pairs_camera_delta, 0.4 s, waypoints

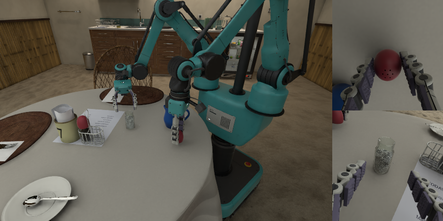R -184 -16 796, 23 77 -59, -97 12 -23, 70. L 45 94 657, 0 87 49, -39 45 -80, 41. Camera 1199, 1 -87 -49

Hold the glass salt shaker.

R: position x=+0 y=+0 z=+0 | L: position x=-79 y=-66 z=+10 rotation rx=+0.2 ry=-5.7 rz=-2.4 grip=-23
